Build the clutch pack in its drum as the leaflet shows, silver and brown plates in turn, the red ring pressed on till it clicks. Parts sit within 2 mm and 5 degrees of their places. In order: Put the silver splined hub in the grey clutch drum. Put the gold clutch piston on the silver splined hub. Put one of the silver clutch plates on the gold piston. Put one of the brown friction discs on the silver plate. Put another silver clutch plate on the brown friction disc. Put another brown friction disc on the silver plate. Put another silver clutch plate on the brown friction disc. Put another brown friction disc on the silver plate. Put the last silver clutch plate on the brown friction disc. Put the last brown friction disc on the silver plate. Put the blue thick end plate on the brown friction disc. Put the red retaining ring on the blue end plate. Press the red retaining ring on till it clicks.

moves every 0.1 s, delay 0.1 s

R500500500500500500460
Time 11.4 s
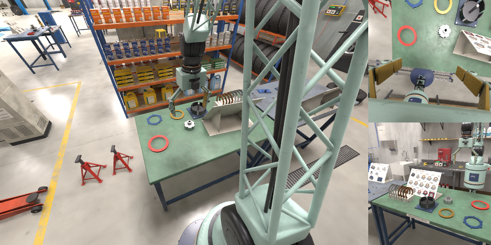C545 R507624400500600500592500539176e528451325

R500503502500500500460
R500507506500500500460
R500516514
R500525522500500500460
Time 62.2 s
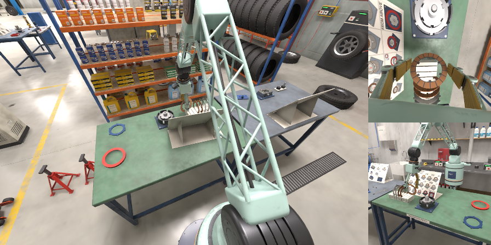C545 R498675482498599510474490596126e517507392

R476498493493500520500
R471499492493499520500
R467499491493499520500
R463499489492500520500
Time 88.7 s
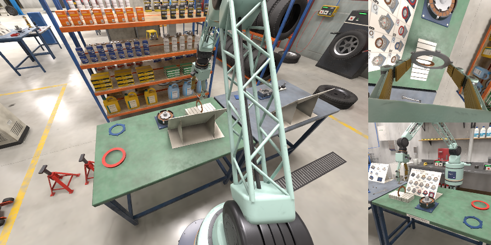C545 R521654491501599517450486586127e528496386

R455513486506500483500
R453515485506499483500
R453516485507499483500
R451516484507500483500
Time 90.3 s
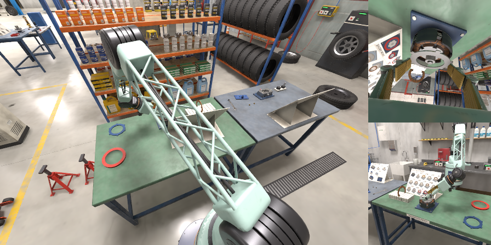C545 R458684469564564543444500583127e450536378

hold
hold
R500503500
R501506500
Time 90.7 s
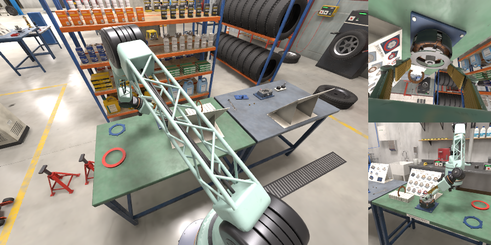C545 R459684469563565543444500583127e450536378

R501508501500501500500
R501509501
R500508500
R500505500500500500515
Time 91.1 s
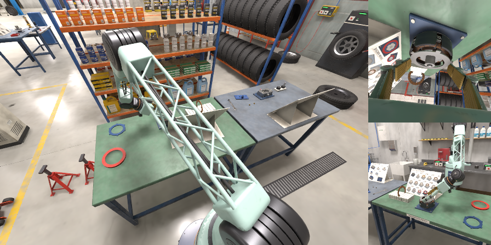C545 R459688470564565542445500584127e450539379

R500502500
hold
hold
hold
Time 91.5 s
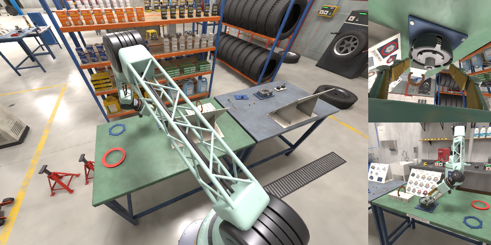C545 R459689470564565542445500584142e450540380

hold
R500494500
R500486500
R504475501502502501503
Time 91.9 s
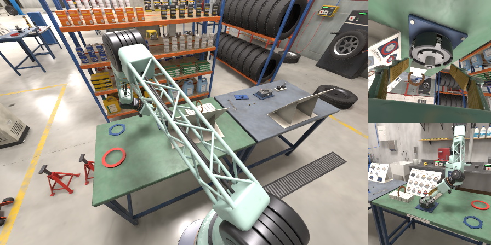C545 R459686470564565542445500584142e450538379

R510469502503503501500
R525476507503504502500
R540488512503504502500
R548499516502504501500
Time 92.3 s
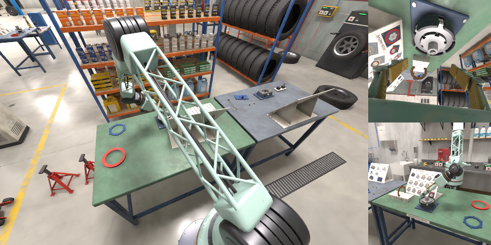C545 R469677473564564542449494586145e458528380

R548502515502504501500
R548503514503504501500
R549504515503504501500
R548504514503503501500
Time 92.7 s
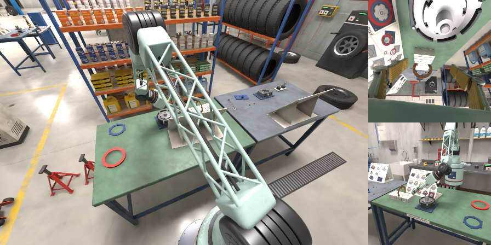C545 R491678480565564540455490589145e470527387

R547504514503503501500
R547505514504503501500
R546508514503503501500
R539510511503503501500
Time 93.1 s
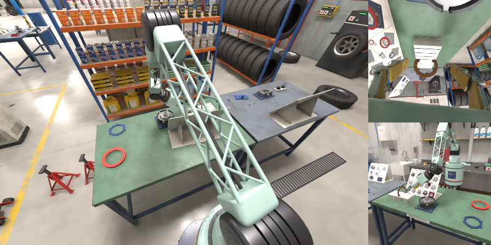C545 R511680486566564540459485590145e483527394

R531511509503502501500
R519510506502501500500
R511508503501501500500
R504504502
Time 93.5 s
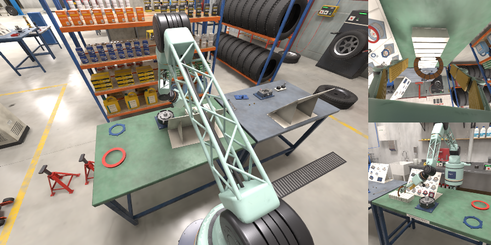C545 R521685489566564540462483591145e489530398

hold
hold
hold
R504503502
R508508505
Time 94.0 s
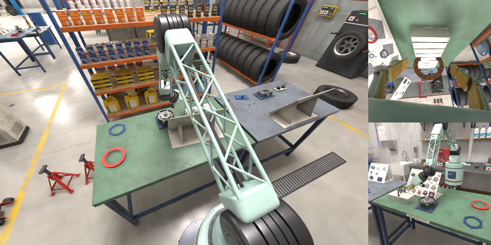C545 R521685489566564540462482591145e489531399

R513513508
R516515509
R515513507
R509509505501499500474
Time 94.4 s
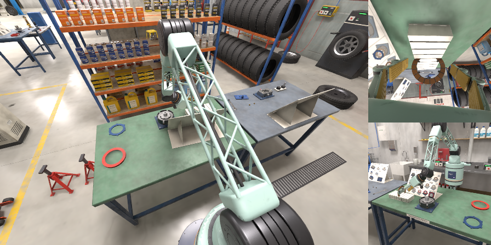C545 R527691492566564539463483591145e493536402

R504503503
R502501501500500500500
hold
R500500500
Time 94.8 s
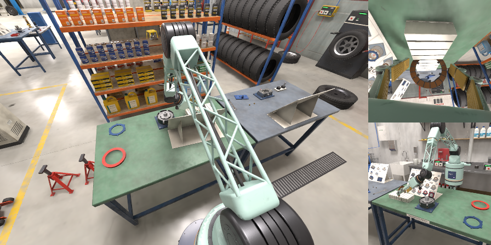C545 R529692494566563540462483591127e494537403

hold
hold
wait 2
R500494500
R500486500
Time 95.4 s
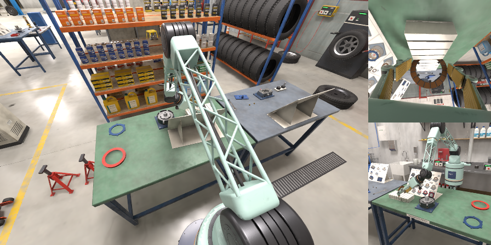C545 R529691494566563540462482591126e494536403

R499475499500500501500
R496469499498500504500
R490477496495500509500
R485488494493501514500
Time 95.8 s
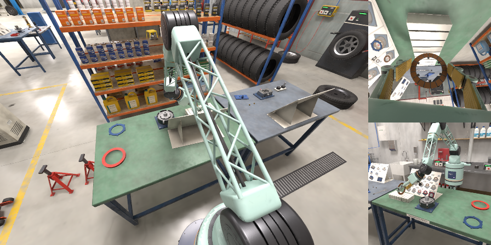C545 R527681493562568539463482591126e496525398

R482495494493501517500
R481495494492500518500
R481494494492499519500
R481495495492499520500
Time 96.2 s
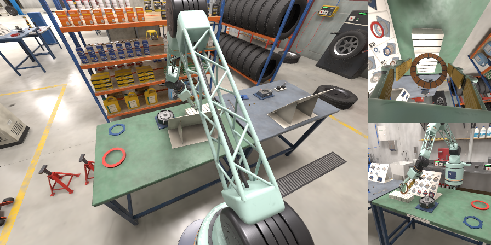C545 R519678490545584531467483593126e503514394

R482495494492500520500
R481495494492500519500
R479496493492500519500
R477496493492499519500
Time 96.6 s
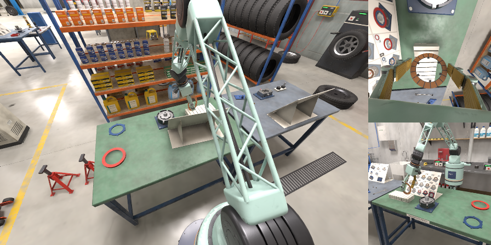C545 R510676487522595521471486595126e512508392

R476496493492499519500
R473497493492500519500
R470499491492500519500
R467499489492499519500
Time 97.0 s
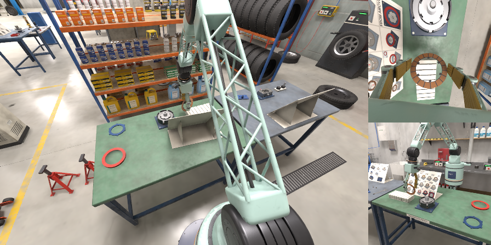C545 R499675483498599510474490596126e518507393

R465500489493499520500
R465500489492500520500
R465500489492500521500
R465499489492499521500
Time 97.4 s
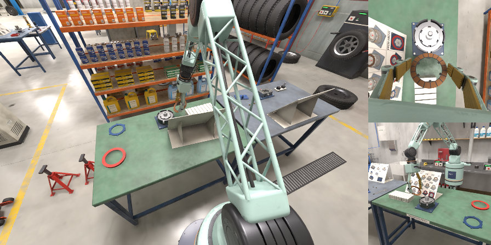C545 R484675478474596500476493597126e521510395

R465499489493499521500
R464499489493500520500
R464501489492500520500
R465504489492500520500
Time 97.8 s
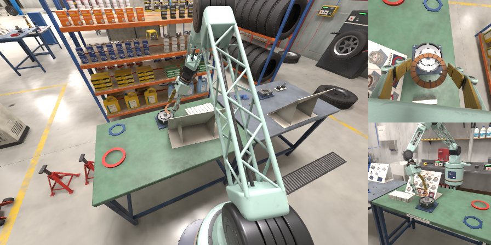C545 R469674473450586490477498597126e523517400

R471514491494500516500
R479523494497500511500
R487524496
R493518497
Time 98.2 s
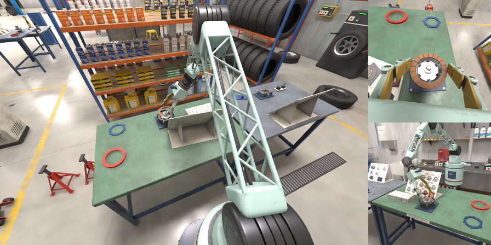C545 R459682470438577485476500597126e523528406

R498508498
hold
hold
hold
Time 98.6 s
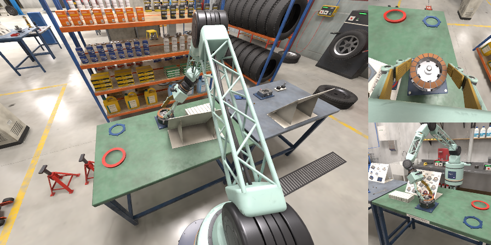C545 R459684470437577485477499597126e523529407

R500503500499500501500
R500506501
R500509501498500503500
R500509500
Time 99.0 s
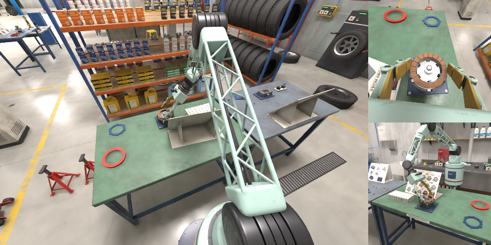C545 R459686470436575484476501597126e524532408

R500507501499501502500
R500505500500501501515
hold
hold
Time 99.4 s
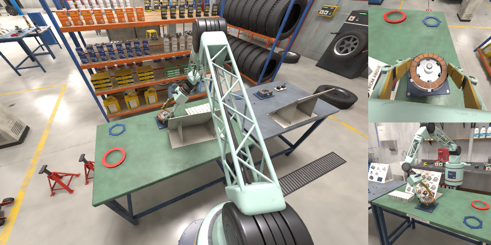C545 R459689470434574484477501597126e524535410

hold
hold
hold
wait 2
R500494500500500499500
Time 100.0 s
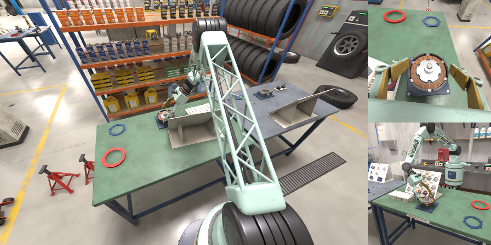C545 R459689470435574484477501597141e524535410

R499486500501499497524
R494474498502499494500
R485469496503498491500
R470481491503497489500
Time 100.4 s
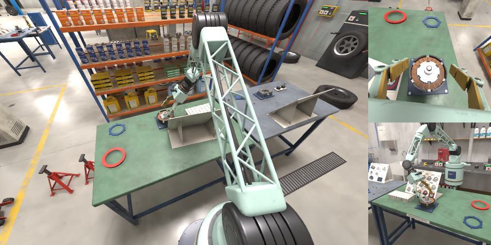C545 R457681469439578485476500597155e520525404

R457499488503498489500
R449512487503498490500
R449512485503498490500
R450512486503498490500
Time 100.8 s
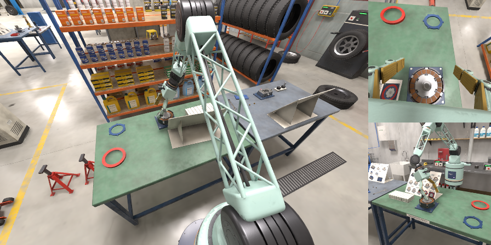C545 R439681464451586486473500596165e501522398

R450513486504498490500
R450513486504498491500
R450513486504498491500
R450514486504499491500
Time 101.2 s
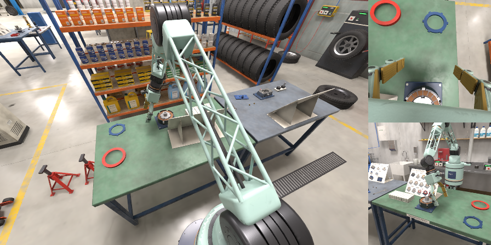C545 R417686458464593489470500595165e480525391

R450513486504499491500
R450512486504498492500
R450513486504498492500
R450513486504498491500
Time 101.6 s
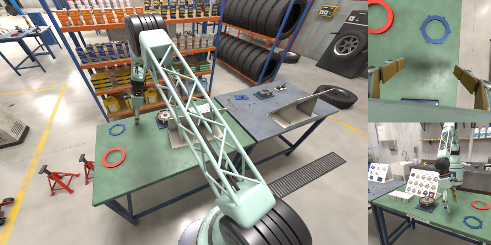C545 R395692452477597492467500594165e461533384

R450513486505498491500
R451515486505498492500
R453516486504499492500
R459516489504499493500
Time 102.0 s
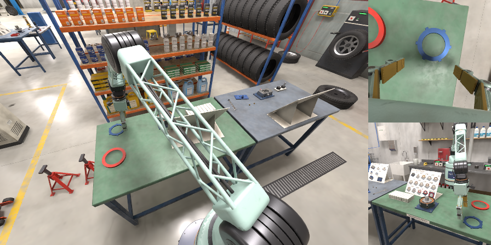C545 R374698446491600496464500593165e442546376

R467517491504499494500
R478513494503499496500
R487509497
R495504499
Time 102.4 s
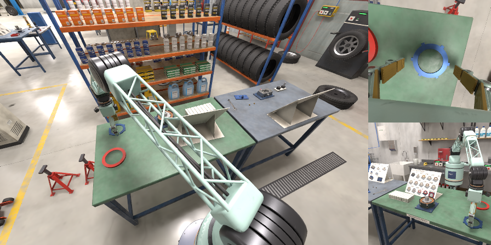C545 R361704442500600499463501593165e433558372

R499501499501500501500
R500501500
hold
hold
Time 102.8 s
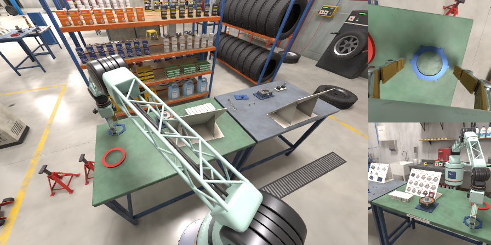C545 R360705442500600500463500593165e432557372

hold
R500503500
R500508500
R500510500
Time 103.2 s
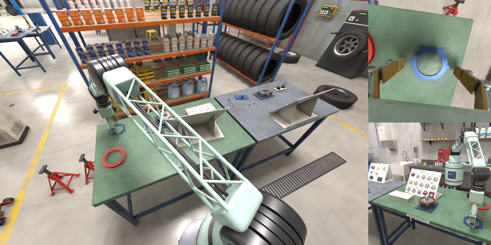C545 R360705442500600500463499593165e432558372

R500508500500500500471
R500504500
R500502500
hold
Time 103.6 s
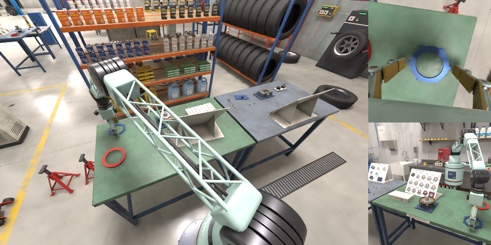C545 R360709442500600500463500593146e432560372

hold
hold
hold
R500494500500501500500
R503486501
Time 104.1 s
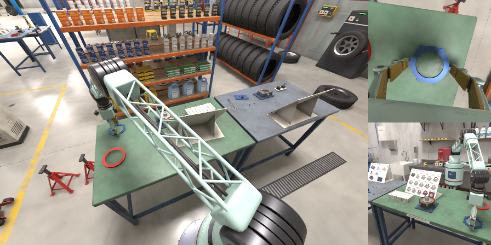C545 R361708442500600500464500593144e432560372

R516478504500502500500
R529473508500505500500
R539471511499507500500
R543469512498507499500
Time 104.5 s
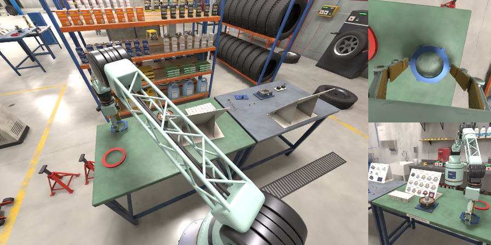C545 R371698445499600502470498595144e439546373

R545472512498507499500
R547474513499507498500
R548478514499507498500
R549481514499508499500
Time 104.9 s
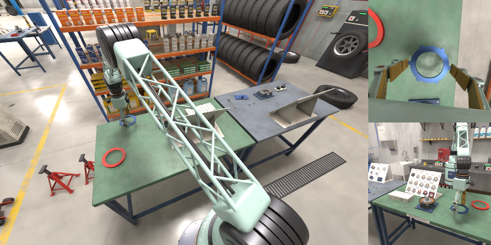C545 R391687451499600501480499598144e452531377

R550486514499508499500
R551488514499507498500
R551490515499507498500
R552492514499507498500
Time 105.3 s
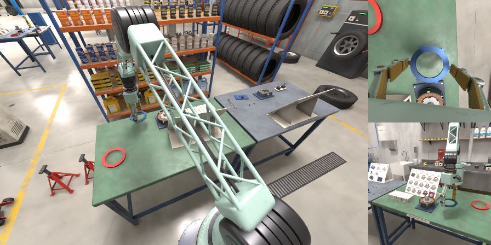C545 R413682457499600500491500600144e465522381

R552492515500507499500
R551492514500507499500
R551491514499507499500
R551491514500507499500
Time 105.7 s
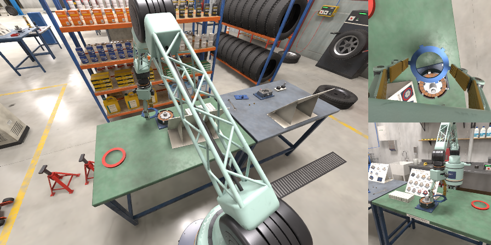C545 R436679463498600500502500600144e479516385

R552494514500507499500
R548500513500507498500
R536512511499505498500
R523521507
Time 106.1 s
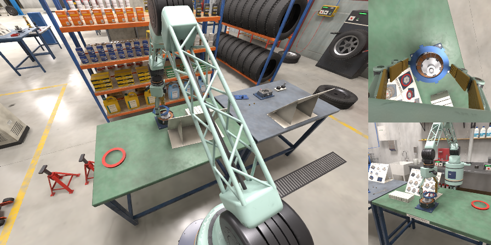C545 R455680469499600500512500599144e490515390

R512522504
R505514501501500499500
R501505500
hold
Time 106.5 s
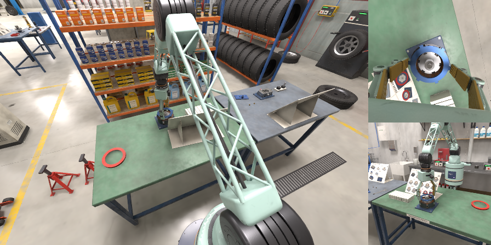C545 R459687470500600500512500599144e491519392

hold
hold
R500504500
R500509500
R500512500
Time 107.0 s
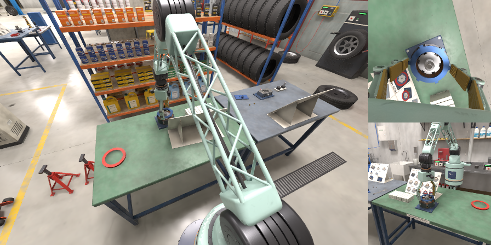C545 R459688470500600500512500599144e491520393

R500509499
R500506499
R500504500500501500512
R500502501
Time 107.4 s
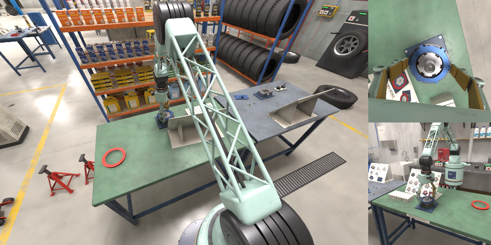C545 R459692470500600500512500599144e490523394

R500501500
hold
hold
hold
